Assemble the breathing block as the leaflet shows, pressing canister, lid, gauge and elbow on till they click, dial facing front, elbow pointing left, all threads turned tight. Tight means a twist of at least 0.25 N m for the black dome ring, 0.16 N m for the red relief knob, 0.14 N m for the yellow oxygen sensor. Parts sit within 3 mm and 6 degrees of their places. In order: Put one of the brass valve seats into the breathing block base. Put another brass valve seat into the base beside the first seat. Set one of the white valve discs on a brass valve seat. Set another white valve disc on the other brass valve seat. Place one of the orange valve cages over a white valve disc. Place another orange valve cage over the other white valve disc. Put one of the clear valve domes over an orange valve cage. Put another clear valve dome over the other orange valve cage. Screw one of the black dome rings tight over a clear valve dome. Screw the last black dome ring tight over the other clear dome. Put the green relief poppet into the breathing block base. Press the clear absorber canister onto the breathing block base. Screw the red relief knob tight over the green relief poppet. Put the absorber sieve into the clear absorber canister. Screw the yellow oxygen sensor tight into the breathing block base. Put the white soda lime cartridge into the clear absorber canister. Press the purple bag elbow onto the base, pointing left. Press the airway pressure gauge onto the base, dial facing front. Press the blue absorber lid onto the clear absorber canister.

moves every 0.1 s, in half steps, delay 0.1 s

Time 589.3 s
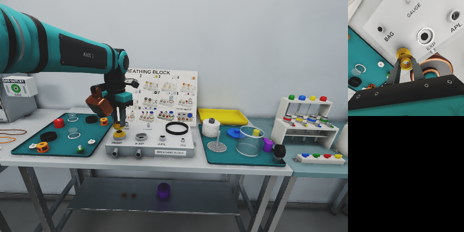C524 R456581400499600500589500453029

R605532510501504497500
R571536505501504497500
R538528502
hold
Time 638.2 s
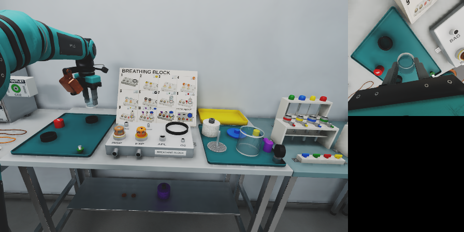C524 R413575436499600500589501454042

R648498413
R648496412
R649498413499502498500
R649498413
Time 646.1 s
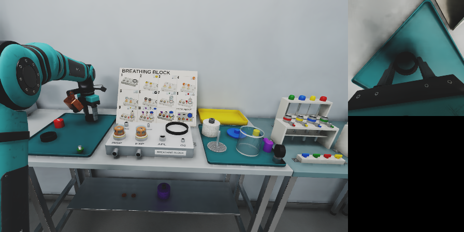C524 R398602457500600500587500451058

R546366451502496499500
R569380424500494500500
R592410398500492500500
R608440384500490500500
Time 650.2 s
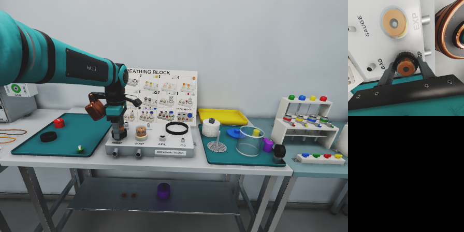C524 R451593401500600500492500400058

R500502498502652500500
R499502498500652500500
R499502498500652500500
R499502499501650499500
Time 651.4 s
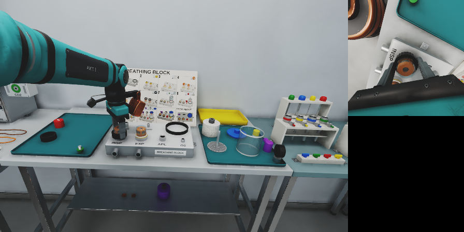C524 R451593401500600500447500585058

R499502497500652500500
R500502498500652500500
R500502498500652500500
R500502498500650500500
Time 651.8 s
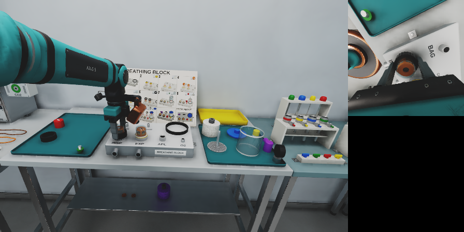C524 R451593401500600500528500596058

R499502498500650500500
R499502498500650500500
R499502499500644500500
R499502497500604500500
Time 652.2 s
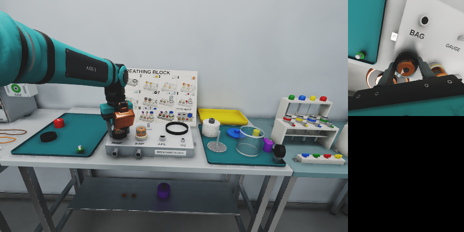C524 R451593401500600500590500544058

R499502497500560500500
hold
hold
hold
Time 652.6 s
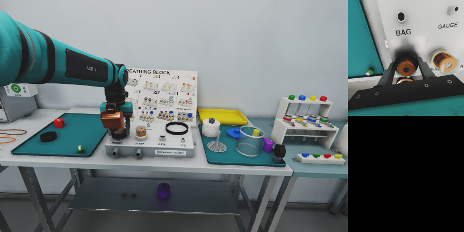C524 R451593401500600500599500511058

hold
R500502498500500500510
hold
hold
hold
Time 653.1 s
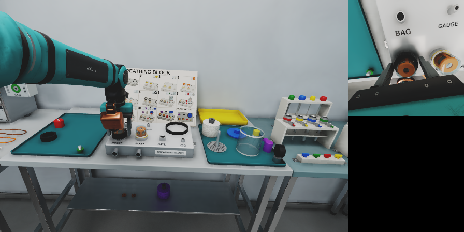C524 R451594401500600500599500510068

R498494498500476500500
R498496498500432500500
R498496498500390500500
R498496498500366500500
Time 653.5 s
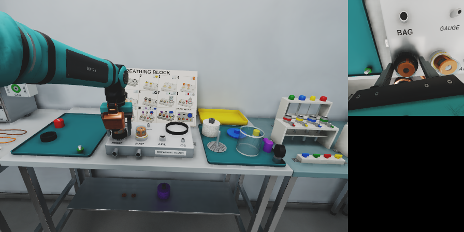C524 R451593401500600500598500522068

R499496497500356500500
R499496497500354500500
R499498499500352500500
R499498498500352500500
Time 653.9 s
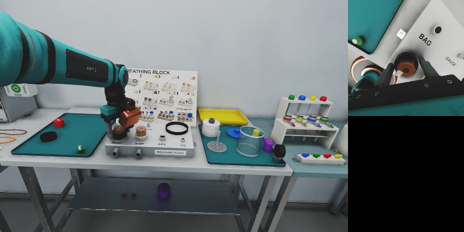C524 R451593401500600500555500583068

R499498498500352500500
R500496498502352500500
R500496498502352500500
R500496498502352500500
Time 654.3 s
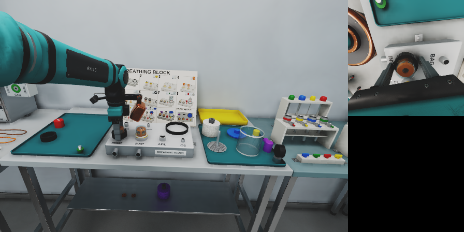C524 R451593401500600500476500597068

R499496497500352500500
R500498497500354500500
R499498498500354500500
R499498498500352500500
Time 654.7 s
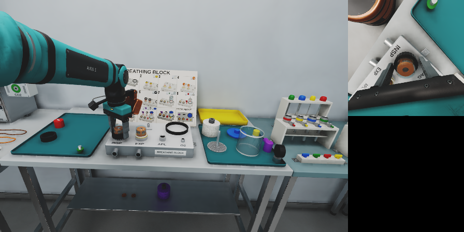C524 R451593401500600500412500548068

R499496498500352500500
R500496498500352500500
R500496498500352500500
R499498497500352500500
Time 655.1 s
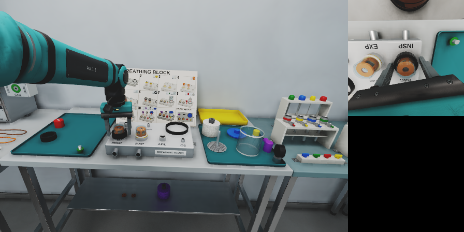C524 R451593401500600500405500468068

R499498497500352500500
R500496497500352500500
R500496497500378500500
R499496498500422500500
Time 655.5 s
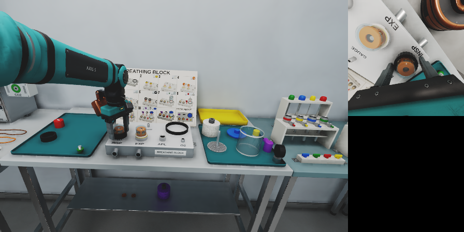C524 R451593401500600500459500409068

hold
R500498498500488500500
R500498498
hold
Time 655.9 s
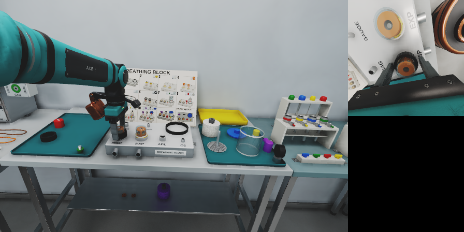C524 R451593401500600500492500400068

hold
R498498498500500500486
hold
hold
hold
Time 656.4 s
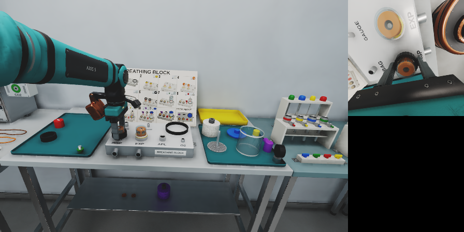C524 R451593401500600500492500400058

R500498498500508500500
R500498498500546500495
R500498498500590500500
R500498498500626500500
R499498498500640500500
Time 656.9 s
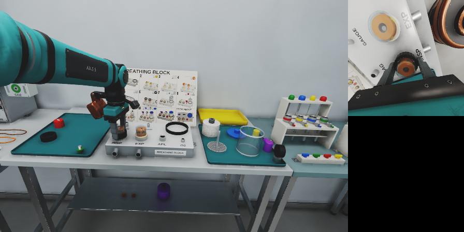C524 R451593401500600500473500404058

R499498498500646500500
R499498498501646502500
R498498499502648501500
R498498499502648501500
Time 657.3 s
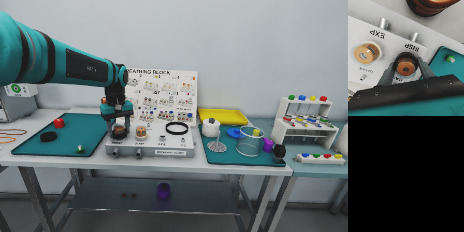C524 R451593401500600500412500452058

R499498498500648500500
R500498498500648500500
R500498498500648500500
R499498498500648500500
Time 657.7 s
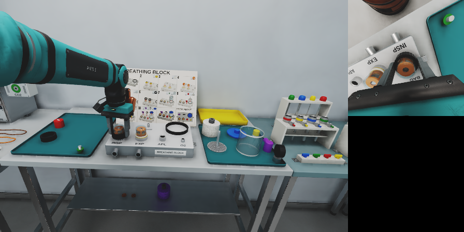C524 R451593401500600500405500532058

R499498498500648500500
R499498499500648500500
R498498499500648500500
R501498498500648500500
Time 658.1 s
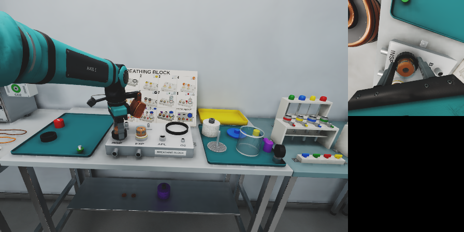C524 R451593401500600500459500591058

R500498498500648500500
R500498498500648500500
R500498498500648500500
R499498498500648500500
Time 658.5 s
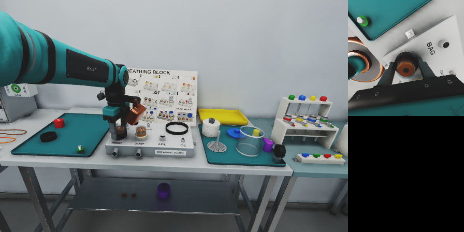C524 R451593401500600500539500592058

R499498498500648500500
R499498499500640500500
R499498497500602500500
hold
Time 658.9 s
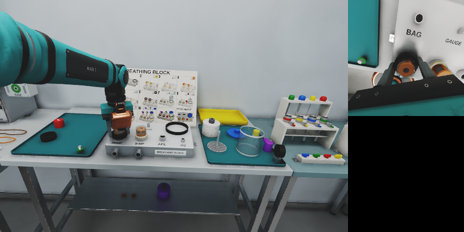C524 R451593401500600500594500534058

R500498498500522500500
hold
hold
hold
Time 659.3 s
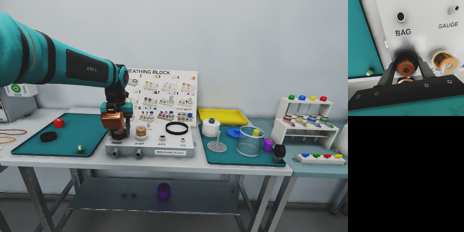C524 R451593401500600500599500510058

R500498498500500500510
hold
hold
hold
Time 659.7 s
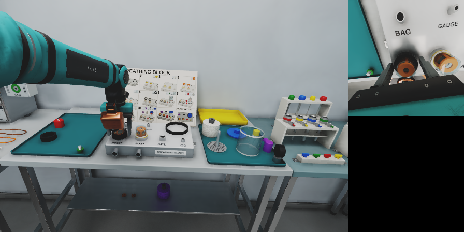C524 R451593401500600500600500510068

R498496498500476500500
R498496498500432500500
R498496498500390500500
R498498498500364498500
R499498497501356498500
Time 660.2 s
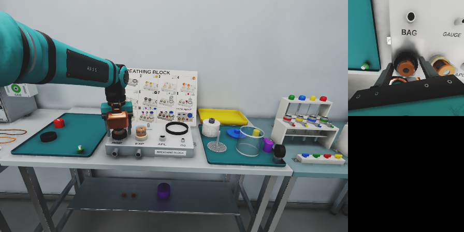C524 R451593401500600500593500537068

R499498497501354498500
R499498499500352500500
R499498498500352500500
R499498498500352500500
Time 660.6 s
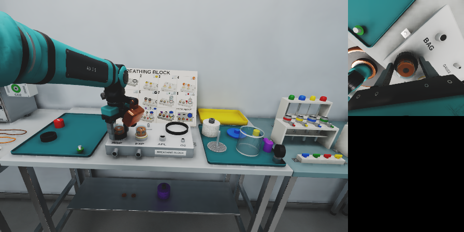C524 R451593401500600500537500593068

R500496498500352500500
R500496498500352500500
R499496498500352500500
R499498497502352501500
